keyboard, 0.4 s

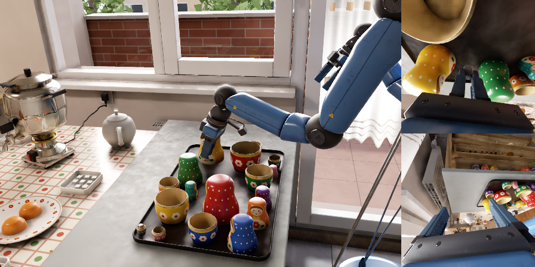R 439 447 1369, -61 79 0, 1 0 -100, 94. L -11 600 1135, -31 94 15, -43 0 -90, 17. Base. Camera 676, -2 42 91, 100 5 0

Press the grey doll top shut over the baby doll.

L> a25 r64 s44 q2 x17
